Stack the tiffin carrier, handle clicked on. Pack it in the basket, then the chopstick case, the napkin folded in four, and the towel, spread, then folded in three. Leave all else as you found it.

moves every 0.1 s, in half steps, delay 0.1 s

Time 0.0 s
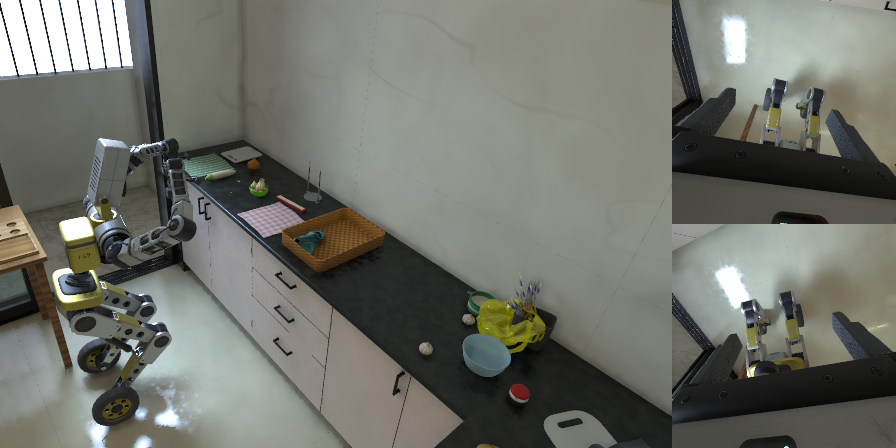C533 R359775679500600500557500418110e379754618 L333783745500600500556500417110e278761778

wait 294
R500496500 L500496500
R500488500e500488500 L500488500e500488500
R500480500e500478500 L500480500e500478500
R500472500e500470498 L500472500e500470502
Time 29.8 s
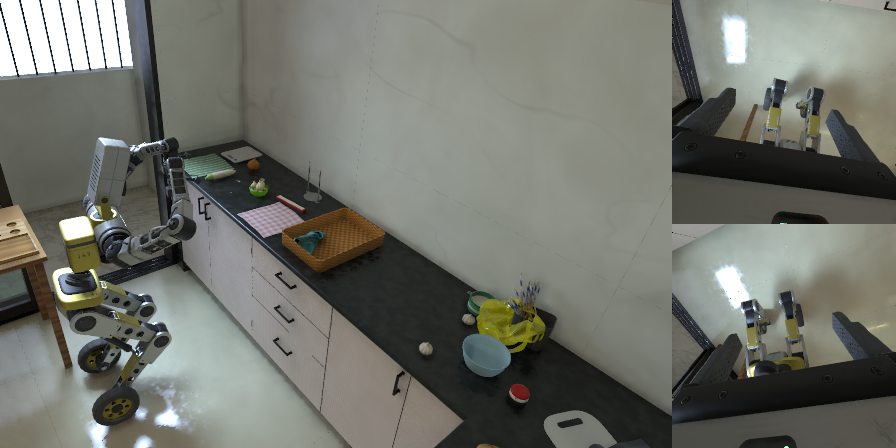C533 R359773679500600500557500418110e379753618 L333781745500600500556500417110e278760778

R500464500e500464500 L500464500e500464500
R500454500e500458502 L500454500e500458498
R500450500e498456504 L500450500e502454496
R500452500e498456502 L500452500e502456498
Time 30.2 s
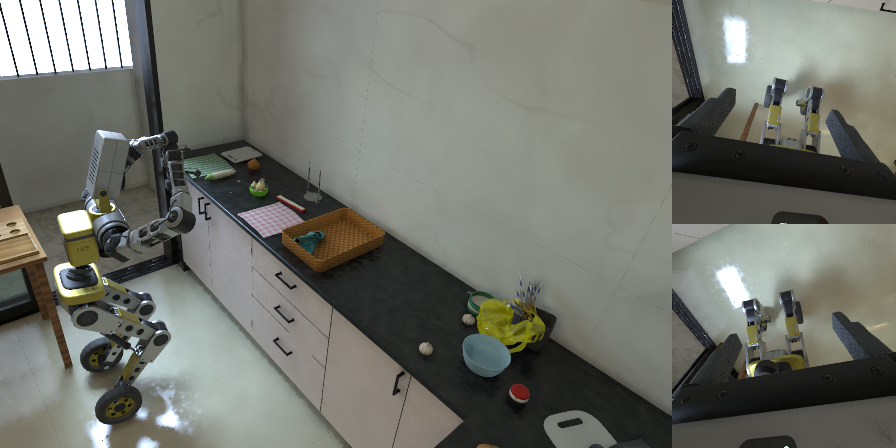C533 R359764679500600500556500417110e379745618 L333772745500600500556500417110e278752777

R500458500e500458500 L500458500e500460500
R500460500e500460500 L500462500e500460500
R500460500e500460500 L500460500e500460500
R500458500e500460500 L500458500e500458500
